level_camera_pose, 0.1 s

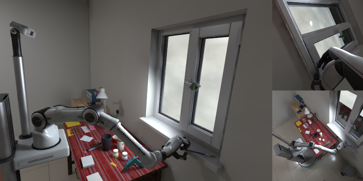R 366 571 888, 91 39 12, 28 -80 53, 11, tips 24 41 155, 25 85 157, 9 62 105, -14 57 94, -30 55 85. Camera 831, 1 21 98, 100 -5 0
R592643472591539512528420553011t500500500i500500500m500500500r500500500l500500500

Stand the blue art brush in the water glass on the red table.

R592643472591539512528420553005t500504500i500494500
